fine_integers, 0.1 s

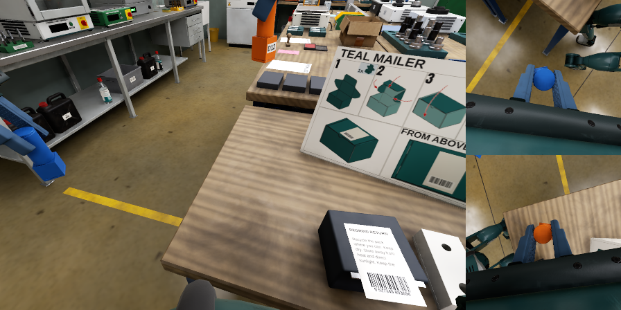R 459 -105 374, 20 39 -90, 89 -46 0, 24. L 421 266 213, 0 -46 -89, -100 2 -1, 28. Base. Camera 114 -11 407, 75 -11 -65, -14 -99 0
45898,-10545,37409,-24340,-14882,-5663,2376,42116,26611,21267,19360,-19774,4786,2765,0,0,0

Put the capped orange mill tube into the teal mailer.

45826,-10658,37477,-24331,-14870,-5695,100,42056,26537,21386,19368,-19784,4790,38,-502,-814,-83
